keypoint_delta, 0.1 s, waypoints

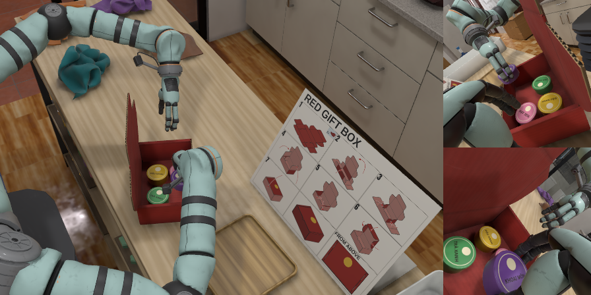R -92 945 769, -3 99 10, -35 -10 93, 50, tips 13 7 105, 18 71 105, 3 70 106. L -148 924 953, -20 96 -17, -37 9 92, 62, tips 12 -2 104, 18 -76 105, 4 -76 105. Base. Camera 1897, 0 74 68, 100 0 0

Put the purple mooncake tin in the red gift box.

R493536506495499512506502486t501521497i500487499m500491499 L500500499501500500500499500t500499500i500500500m500500500 B500500500
